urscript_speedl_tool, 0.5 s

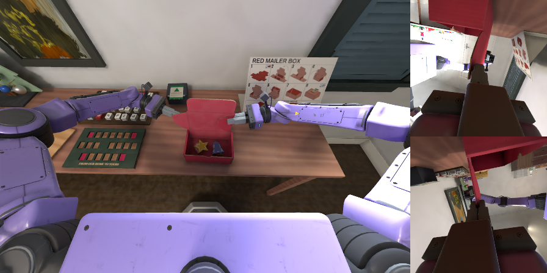R 106 455 366, -97 23 -1, 0 -1 -100, 6. L -124 459 397, 93 22 -30, 30 1 95, 0. Base. Head 0 58. Camera 1362, 0 85 53, 100 0 0

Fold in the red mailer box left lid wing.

speedl(in_tool([0.000, 0.000, 0.000, 0.00, 0.00, 0.00]), a=5) # right
rq_move(255) # right
speedl(in_tool([-0.029, -0.066, 0.079, 0.00, 0.00, 0.00]), a=5) # left
rq_move(255) # left
set_base([0.000, 0.000, 0.000])
set_head([0.00, 0.00])
